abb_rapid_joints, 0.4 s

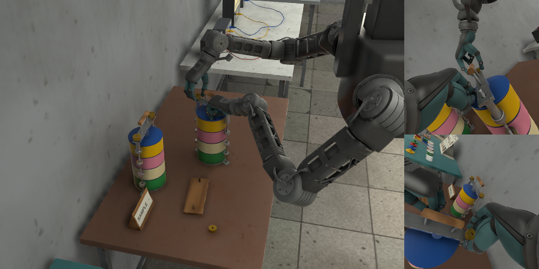R joints 34 49 -27 102 65 -73 -11, 568 -267 274, -1 -1 -100, 77 64 -1, 27, tips 16 25 124, 24 66 125, 6 68 125, -11 43 56. L joints 36 7 -67 101 -8 -57 50, 504 -175 238, 40 -27 -88, -75 46 -48, 0, tips 17 -53 118, 26 -57 127, 5 -43 121, -10 -43 55. Torso joints 408. Base. Camera 430 1193 1125, 7 -81 -58, -100 -8 -1
T_ROB_R: MoveAbsJ [34.2,48.5,-27.2,102.3,65.4,-73.5,-11.1], vmax, fine, tool0;
T_ROB_R: g_MoveTo 27.0;
T_ROB_R: Set_thumb [16.0,25.3,124.3];
T_ROB_R: Set_index [24.3,66.5,125.4];
T_ROB_R: Set_middle [6.4,68.0,125.2];
T_ROB_R: Set_ring [-10.7,42.7,55.8];
T_ROB_L: MoveAbsJ [35.7,7.4,-66.9,100.8,-8.2,-57.3,49.8], vmax, fine, tool0;
T_ROB_L: g_MoveTo 0.0;
T_ROB_L: Set_thumb [16.9,-53.2,118.0];
T_ROB_L: Set_index [26.5,-56.7,127.5];
T_ROB_L: Set_middle [5.1,-43.1,120.8];
T_ROB_L: Set_ring [-10.0,-43.4,54.9];
Set_torso [407.6];
Set_base [0.0,0.0,0.0];

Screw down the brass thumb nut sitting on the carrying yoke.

T_ROB_R: MoveAbsJ [49.6,42.7,-36.8,79.5,91.0,-91.2,-66.7], vmax, fine, tool0;
T_ROB_R: g_MoveTo 28.0;
T_ROB_R: Set_thumb [15.8,25.0,124.3];
T_ROB_R: Set_index [24.3,68.3,125.3];
T_ROB_R: Set_middle [6.4,68.2,125.2];
T_ROB_R: Set_ring [-9.6,41.1,61.5];
T_ROB_L: MoveAbsJ [35.5,7.2,-67.5,99.3,-8.2,-57.7,49.5], vmax, fine, tool0;
T_ROB_L: Set_thumb [14.6,-42.8,122.1];
T_ROB_L: Set_index [23.8,-49.5,125.8];
T_ROB_L: Set_middle [5.5,-49.6,124.4];
T_ROB_L: Set_ring [-10.0,-41.0,59.6];
Set_base [0.0,-0.1,0.0];
